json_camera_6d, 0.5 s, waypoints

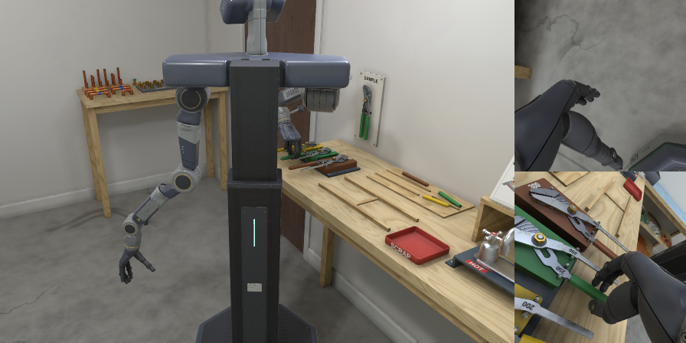R 150 -70 1903, -1 91 41, 48 36 -80, 20, tips 14 28 124, 24 64 126, 6 62 125, -10 42 56, -22 42 51. L -467 409 1808, 47 84 26, 86 -36 -36, 96, tips 15 12 123, 21 -106 124, 4 -106 125, -13 -107 122, -28 -104 102. Base. Camera 1612, 0 -91 -41
{"right": {"position": [0.150, -0.070, 1.903], "rotation": [0.879, -0.189, 0.438, 0.477, 0.361, -0.802], "gripper": 0.020, "thumb": [0.014, 0.028, 0.124], "index": [0.024, 0.064, 0.126], "middle": [0.006, 0.062, 0.125], "ring": [-0.010, 0.042, 0.056], "little": [-0.022, 0.042, 0.051]}, "left": {"position": [-0.467, 0.409, 1.808], "rotation": [0.204, -0.393, 0.897, 0.861, -0.364, -0.356], "gripper": 0.096, "thumb": [0.015, 0.012, 0.123], "index": [0.021, -0.106, 0.124], "middle": [0.004, -0.106, 0.125], "ring": [-0.013, -0.107, 0.122], "little": [-0.028, -0.104, 0.102]}, "base": [0.000, 0.000, 0.000]}

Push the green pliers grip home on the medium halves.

{"right": {"position": [0.090, -0.056, 1.873], "rotation": [0.885, -0.194, 0.422, 0.465, 0.364, -0.807], "gripper": 0.023, "thumb": [0.015, 0.028, 0.124], "index": [0.024, 0.065, 0.126], "middle": [0.006, 0.067, 0.126], "ring": [-0.010, 0.041, 0.058], "little": [-0.022, 0.041, 0.053]}, "left": {"position": [-0.467, 0.409, 1.808], "rotation": [0.204, -0.395, 0.896, 0.860, -0.364, -0.357], "gripper": 0.096, "thumb": [0.015, 0.012, 0.123], "index": [0.021, -0.106, 0.124], "middle": [0.004, -0.106, 0.125], "ring": [-0.013, -0.107, 0.122], "little": [-0.028, -0.104, 0.102]}, "base": [0.000, 0.000, 0.000]}
